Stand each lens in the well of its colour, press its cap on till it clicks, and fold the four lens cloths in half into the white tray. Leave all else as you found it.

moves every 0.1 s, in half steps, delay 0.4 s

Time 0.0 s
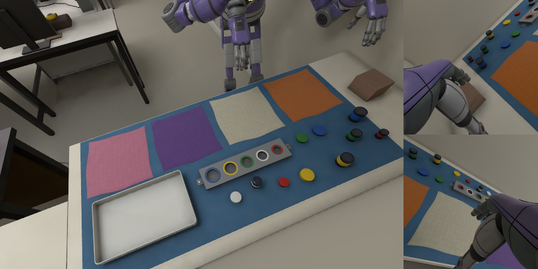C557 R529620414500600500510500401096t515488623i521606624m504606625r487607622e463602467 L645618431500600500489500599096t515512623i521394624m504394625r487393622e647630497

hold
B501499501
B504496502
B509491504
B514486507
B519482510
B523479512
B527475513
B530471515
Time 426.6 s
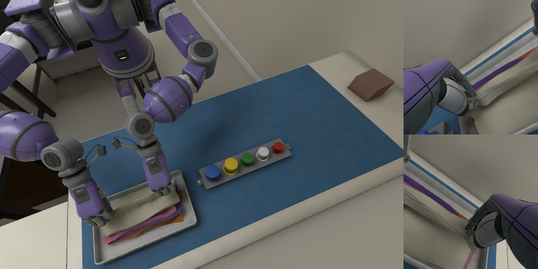C557 R413649280501600496534496406000t516550621i521562625m505563623r487559621e339577335 L454647295502600495465506594000t518456623i521442624m505451625r487450622e492596381

R498520504502500501500 L498520504
R502518496502500501500 L502518496502500501500
R504514493 L502514492
R505510491502500501500 L503508490502500501500
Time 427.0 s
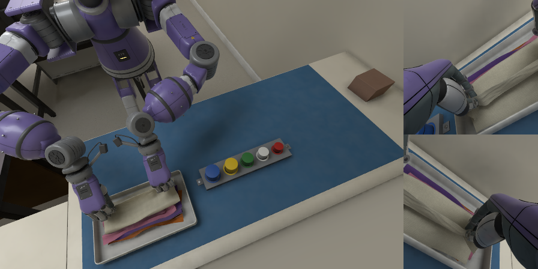C557 R412652284500600497534497406000t516550621i521562625m505563623r487559621e338578336 L453651299501600496465504594000t518456623i521442624m505451625r487450622e493598382

R503502490 L505504491
R502500492 L504502493
hold
R501500498
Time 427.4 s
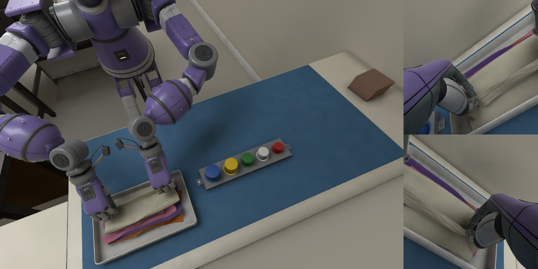C557 R411657284499600499534499406000t516550621i521562625m505563623r487559621e339580336 L453655299501600498465502594000t518456623i521442624m505451625r487450622e491599382

hold
hold
hold
hold
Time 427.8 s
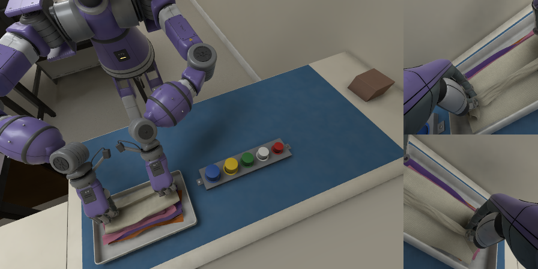C557 R412657282499600499534500406000t516550621i521562625m505563623r487559621e340580335 L453656297500600499465501594000t518456623i521442624m505451625r487450622e491599381

hold
hold
hold
hold
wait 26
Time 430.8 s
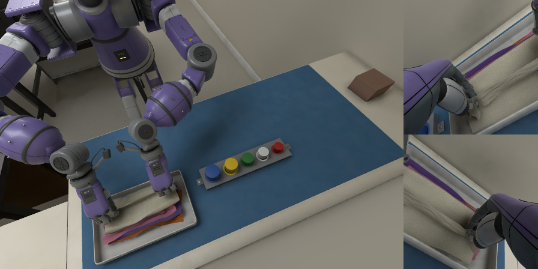C557 R412657282499600499534500406000t516550621i521562625m505563623r487559621e340580335 L453655297500600499465501594000t518456623i521442624m505451625r487450622e491599381

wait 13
R499500502
R498498504 L499498502
R497496505 L498498504
R499496506 L497496505
R498496508 L498498508
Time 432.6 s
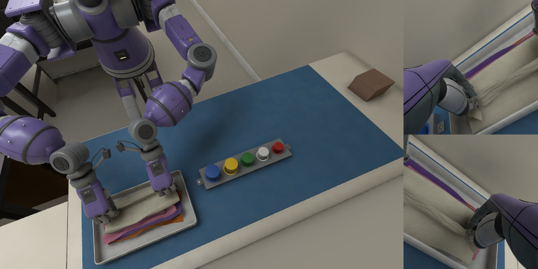C557 R412657282499600499534500406000t516550621i521562625m505563623r487559621e340580335 L453655297500600499465501594000t518456623i521442624m505451625r487450622e491599381

R497498510 L497498510
R495500513 L496500512
R495502515 L495502513
R494506512 L495504511
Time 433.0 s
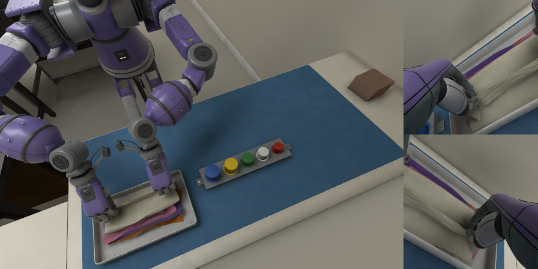C557 R411657283499600499534500406000t516550621i521562625m505563623r487559621e339580336 L453655298500600499465501594000t518456623i521442624m505451625r487450622e491599381

R496508507 L497506505
R500510500 L501508498
R503510495 L503508495
R503508490 L503506490
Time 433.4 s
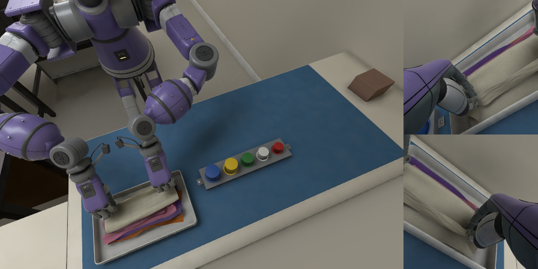C557 R411656286499600499535500406000t516550621i521562625m505563623r487559621e338580336 L452655300500600499465501594000t518456623i521442624m505451625r487450622e492599382

R503506490 L503504490
R505502491 L502502492
R504502493 L504500493
R503500495 L503500495
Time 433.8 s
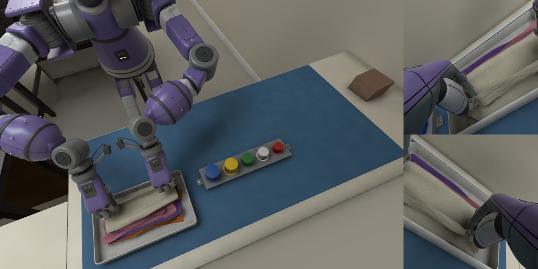C557 R411658286499600499534500406000t516550621i521562625m505563623r487559621e338581336 L452656301500600499465501594000t518456623i521442624m505451625r487450622e492600382

R502502496 L502500496
L501500498
L501500498
hold
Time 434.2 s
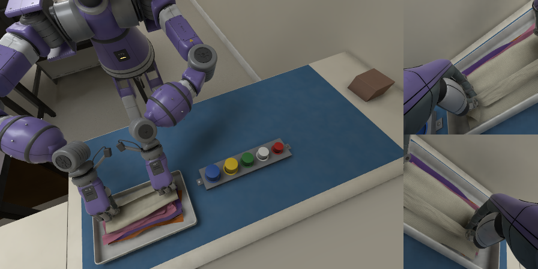C557 R411659284499600499534500406000t516550621i521562625m505563623r487559621e339581336 L453657299500600499465501594000t518456623i521442624m505451625r487450622e491600382

R498500499
hold
hold
hold
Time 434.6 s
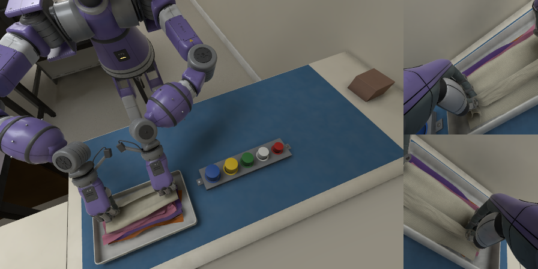C557 R411659284499600499534500406000t516550621i521562625m505563623r487559621e340581336 L453657298500600499465501594000t518456623i521442624m505451625r487450622e491600382

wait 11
R501500498t501508496i500488496r500501500 Lt499486494i500507497m500504497r500498500
Rt500495501i500495498m500502501r500505501 L501498498t498499498i500500499m499494499r500491500
R502498496t499480504i500504500m499506502r500509500 L502498496t497514502i500492501m499483501r500487500
R502498496t499475504i500507500m499506502r500509500 L501498494t497520502i500490501m500485500r500483500
R503498495t500478502i500509501 L500498496t498519502i500490501m500485500
Rt500489500m500502500 L502498496t499510501m500492500
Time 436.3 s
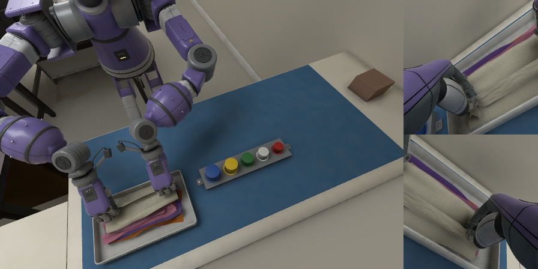C557 R411659284499600499534500406000t516550621i521562625m505563623r487559621e339581336 L453657298500600499465501594000t518456623i521442624m505451625r487450622e491600382

R502498496t500497500i500501500 L502498496t500503500i500498500m500496500
hold
R501498498
L500500500
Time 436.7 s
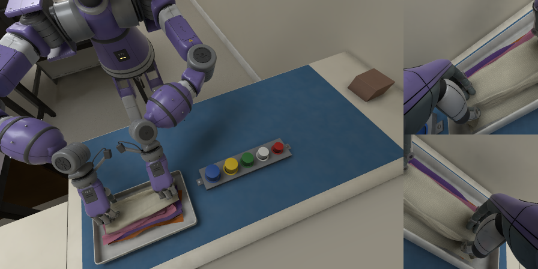C557 R412659283499600499534500406029t515525624i521569626m504569625r487569621e340581336 L453657297500600499465501594027t515475624i521431625m504433625r487432622e490600381

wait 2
R500494500 L500494500
R500488500 L500488500
R500480500 L500482500
R501476498 L500478500
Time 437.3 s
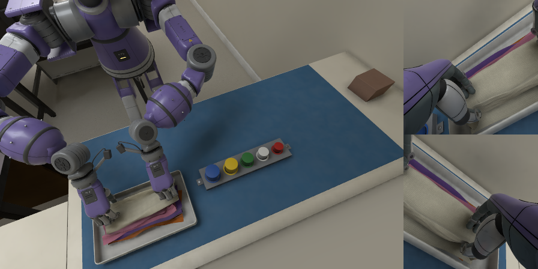C557 R412658282499600499534500406030t515524625i521569626m504569625r487569621e340581335 L453656297500600499465501594030t515476624i521430625m504431625r487431622e490600381

R503468495 L503472495e503480495
R503466490 L505470489
R507466481 L507472481
R510474476 L506480479
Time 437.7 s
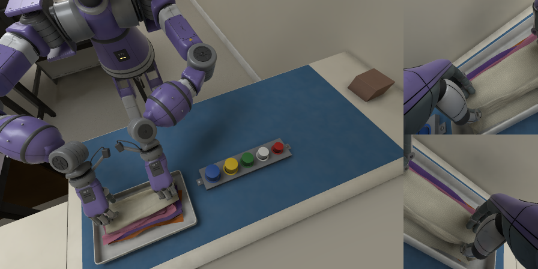C557 R412655282499600499534500406030t515524625i521569626m504569625r487569621e340580335 L453654297500600499465501594030t515476624i521430625m504431625r487431622e491599381

R511484474 L507486477
R509490478 L508490479
R506494483 L505494485
R504496488500500500500 L505496489
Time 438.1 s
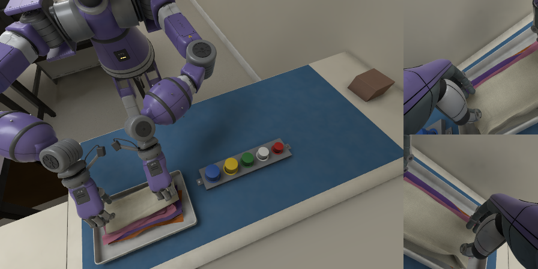C557 R413649280499600499534500406030t515524625i521569626m504569625r487569621e340577335 L454648295500600499465501594030t515476624i521430625m504431625r487431622e490595380

R503498495 L503498495
hold
hold
hold
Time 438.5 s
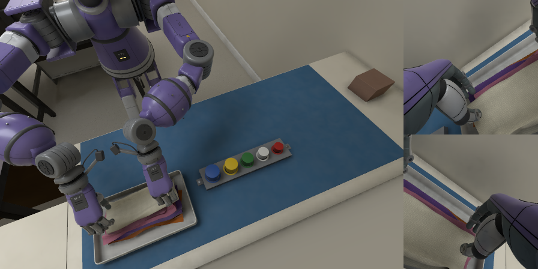C557 R414647275499600500534500406030t515524625i521569626m504569625r487569621e343576335 L456646290500600499465501594030t515476624i521430625m504431625r487431622e488594378

R499494502t500495500i500505500m500505500r500506500 L499494502t500506500i500494500m500494500r500493500
R498486504t500489500i500511500m500511500r500511500 L500486504t500512500i500489500m500488500r500488500
R497476505498500499500t500484500i500516500m500515500r501515500 L498474508t500516500i500484500m500484500r500483500
R495468509t500482500i500517500m500517500r500517500 L496466512498500499500t500518500i500483500m500483500r501484500
R494460517498500499500t500482500i500517500m500517500r500517500e482472504 L495458518t500518500i500482500m500482500r500482500
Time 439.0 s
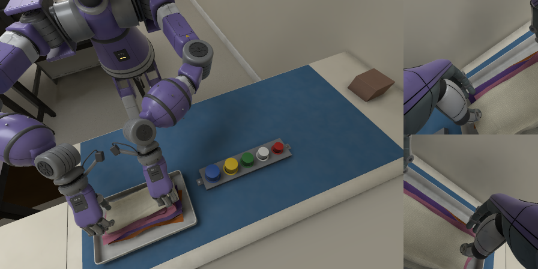C557 R415647275499600500534500406030t515524625i521569626m504569625r487569621e344576334 L456646290500600499465501594030t515476624i521430625m504431625r487431622e488594378

R491456522t500482499i500517499m500518500r500517500 L495456527498500499500t500518499i500484500m500482500r500485499e527476514
R483456534498500499500t500485498i500512499m500516500r500513500 L498456544498500499500t500515499i500489500m500485500r500488499
R477460545498500499500i500508499r500509500 L500460556498500499500i500493499r500491500
R472466555496500498500i500505499r500506500 L504470567498500499500i500496499r500494500
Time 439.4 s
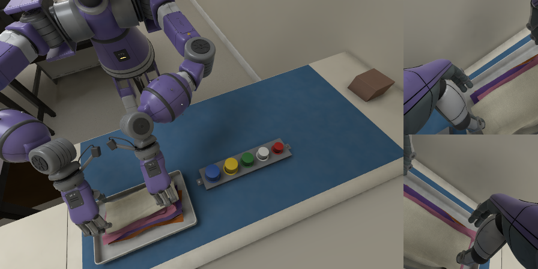C557 R414641276499600499534499406067t515506625i521588626m504588625r487588622e342574335 L455640292501600498465502594068t515494624i521411625m504412625r487411622e490592378

R470474559 L505476570496500498500
R468478558498502499500t500499500 L506480572
R467478560498502499500 L506480572498502499500e541490539
R467480560498500499500 L506480572498502499500e537486537
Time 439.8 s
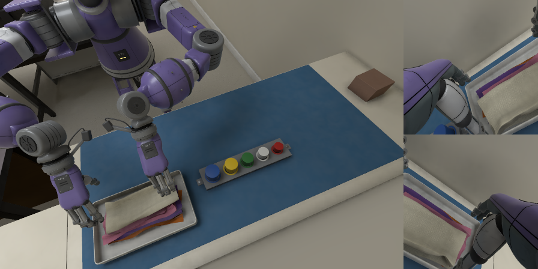C557 R411632284500600497534497406096t515489623i521604625m504606625r487605622e335568337 L455631301502600496465504594096t515512623i521396625m504394625r487395622e496588382

R467480560498500499500 L506480572498500499500
R467480560497500501500 L507482573498500499500
R470480559497500501500 L506482572
R474482552498500499500 L506484564500500500500
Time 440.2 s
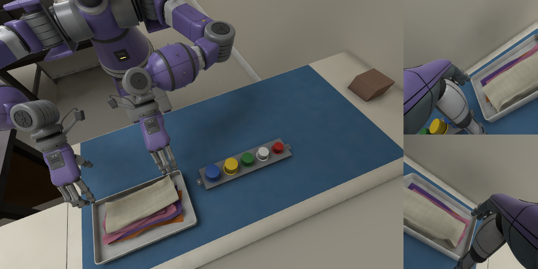C557 R404627296502600494534494406096t515487623i521606624m504606625r487607622e324566342 L457627316502600493466508594096t515512623i521394624m504394625r487393622e505587390

R477484545 L504486554498500499500
R479488537500500500500 L502490544
R485490529 L502492535
R489492521500500500500e487492512 L502494526
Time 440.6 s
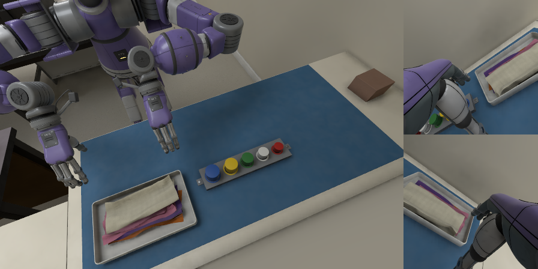C557 R398623309502600491534491406096t515488623i521606624m504606625r487607622e315566347 L458623331503600491466510594096t515512623i521394624m504394625r487393622e512586398

R493496514 L503494517
R495498506500500500500 L501496507
hold
hold
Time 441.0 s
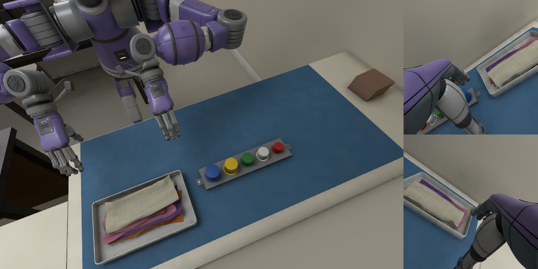C557 R394621316502600491534490406096t515488623i521606624m504606625r487607622e310566351 L459621339503599490466511594096t515512623i521394624m504394625r487393622e516585403

hold
hold
hold
hold
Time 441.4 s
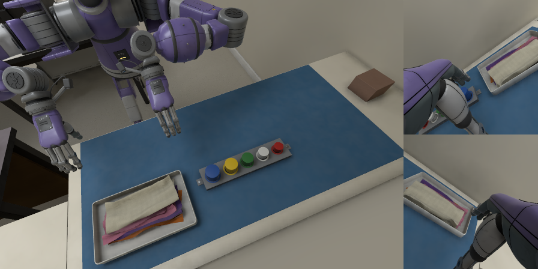C557 R393620317503600491533490406096t515488623i521606624m504606625r487607622e308565353 L459620341503599490466511594096t515512623i521394624m504394625r487393622e516585404

hold
hold
hold
hold
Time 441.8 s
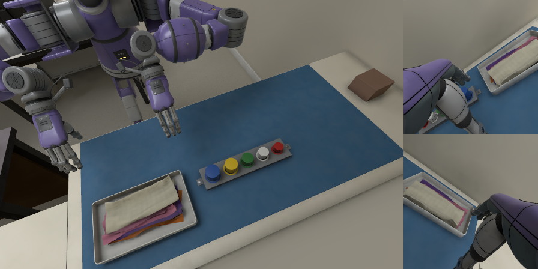C557 R393620317503600491533490406096t515488623i521606624m504606625r487607622e308565353 L459620341503599490466511594096t515512623i521394624m504394625r487393622e516585404

hold
hold
hold
hold
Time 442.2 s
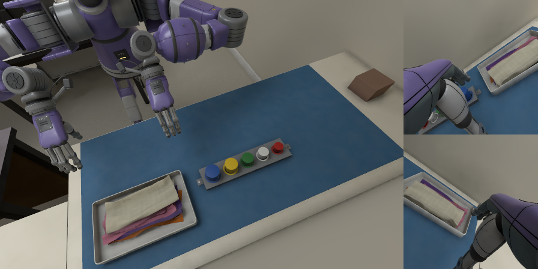C557 R393620317503600491533490406096t515488623i521606624m504606625r487607622e308565353 L459620341503599490466511594096t515512623i521394624m504394625r487393622e516585404

done
